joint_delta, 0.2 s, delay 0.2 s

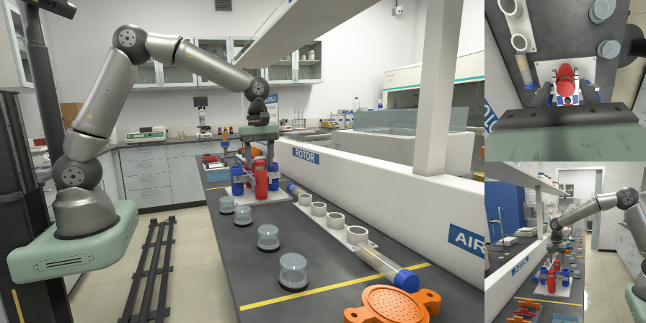R joints -8 23 -15 95 6 62 81, 559 -31 124, 1 0 -100, -100 0 -1, 58. Torso joints 446. Camera 342 -735 283, 22 96 -20, 97 -23 -5

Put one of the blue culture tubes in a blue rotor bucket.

R502495497428498565504500
